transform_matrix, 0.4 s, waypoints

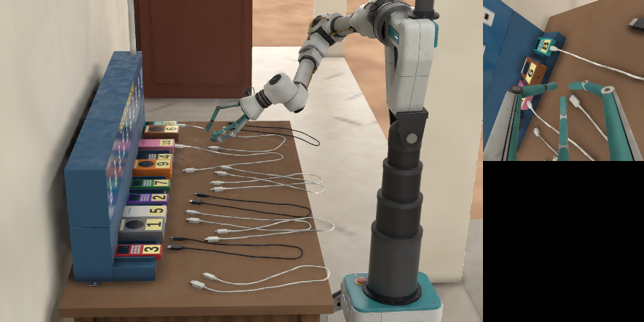R 578 -302 50, 78 -16 -61, -60 12 -79, 28, tips 0 -21 199, 17 10 199, -18 10 199. Base. Camera 671 2198 1052, -7 -91 -40, -100 7 0
matrix: -0.197 -0.595 0.779 0.578 -0.980 0.119 -0.157 -0.302 0.001 -0.795 -0.607 0.050; gripper: 0.028; thumb: 0.000 -0.021 0.199; index: 0.017 0.010 0.199; middle: -0.018 0.010 0.199
base: 0.000 0.000 0.000

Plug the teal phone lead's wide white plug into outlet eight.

matrix: -0.205 -0.595 0.777 0.565 -0.979 0.125 -0.163 -0.282 0.000 -0.794 -0.608 0.017; thumb: 0.000 -0.020 0.199; middle: -0.017 0.010 0.199
